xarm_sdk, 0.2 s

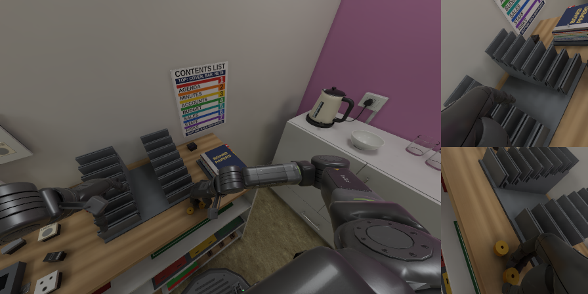R 358 -86 15, -1 0 -100, 70 72 -1, 19, tips 15 30 125, 24 63 125, 7 64 125, -10 42 56, -22 42 51. L 383 161 162, 0 0 -100, -94 34 0, 96, tips 15 12 123, 24 -105 125, 6 -106 126, -10 -40 66, -21 -40 59. Base. Camera 76 -34 578, 67 -31 -67, -41 -91 1
right.set_servo_cartesian([358.3, -86.3, 15.0, -179.7, -0.2, 135.8])
right.set_gripper_position(167)
right.move_thumb(15.3, 29.7, 124.8)
right.move_index(23.7, 62.8, 125.3)
right.move_middle(6.6, 64.4, 125.4)
right.move_ring(-9.8, 42.1, 56.0)
right.move_little(-22.0, 41.9, 50.9)
left.set_servo_cartesian([383.3, 161.3, 162.2, 179.9, 0.2, -109.9])
left.set_gripper_position(850)
left.move_thumb(15.2, 11.9, 123.1)
left.move_index(23.9, -104.7, 124.7)
left.move_middle(6.4, -105.5, 125.6)
left.move_ring(-9.7, -40.0, 65.9)
left.move_little(-20.9, -39.5, 59.4)
base.move(0.0, 0.0, 0.0)

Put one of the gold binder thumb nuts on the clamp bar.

right.set_servo_cartesian([358.7, -86.0, 17.2, -179.7, -0.2, 135.8])
right.set_gripper_position(38)
right.move_thumb(16.1, 42.1, 121.6)
right.move_index(22.9, 56.9, 123.5)
right.move_middle(6.4, 58.2, 123.3)
right.move_ring(-10.6, 43.5, 56.2)
right.move_little(-21.6, 41.9, 50.8)
left.set_servo_cartesian([383.5, 161.2, 162.1, 180.0, 0.2, -109.9])
left.move_thumb(14.9, 12.0, 123.6)
left.move_index(24.1, -105.5, 124.6)
left.move_middle(6.6, -106.7, 125.5)
left.move_little(-21.5, -39.6, 58.7)
base.move(-0.1, -0.1, 0.0)
